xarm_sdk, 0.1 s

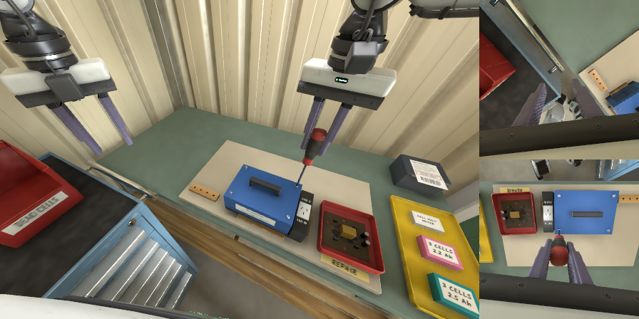R 454 -120 258, 0 0 -100, 44 90 0, 29. L 399 349 257, 0 0 -100, 68 -74 0, 53. Base. Head 8 45. Camera 150 11 498, 70 10 -71, 14 -99 0
right.set_servo_cartesian([454.1, -120.3, 258.0, 179.9, 0.2, 153.8])
right.set_gripper_position(190)
left.set_servo_cartesian([399.4, 349.5, 256.6, 179.8, -0.2, 42.5])
left.set_gripper_position(355)
base.move(0.0, 0.0, 0.0)
head.move(7.9, 45.1)

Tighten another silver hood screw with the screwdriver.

right.set_servo_cartesian([454.8, -119.0, 254.0, 179.9, 0.2, 125.8])
right.set_gripper_position(0)
left.set_servo_cartesian([399.8, 349.3, 256.2, 179.9, -0.1, 42.5])
